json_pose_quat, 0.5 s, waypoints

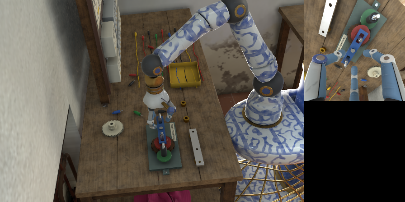R 494 29 122, -1 0 -100, 99 -12 -1, 51, tips 0 -34 147, 29 17 147, -29 17 147. Base. Camera 605 931 1037, -8 -74 -67, -98 18 -8
{"arm": {"position": [0.494, 0.029, 0.122], "rotation": [0.002, -0.747, -0.665, 0.004], "gripper": 0.051, "thumb": [0.000, -0.034, 0.147], "index": [0.029, 0.017, 0.147], "middle": [-0.029, 0.017, 0.147]}, "base": [0.000, 0.000, 0.000]}

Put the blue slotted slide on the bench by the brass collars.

{"arm": {"position": [0.493, 0.029, 0.069], "rotation": [0.001, -0.746, -0.666, 0.001], "middle": [-0.029, 0.017, 0.146]}}
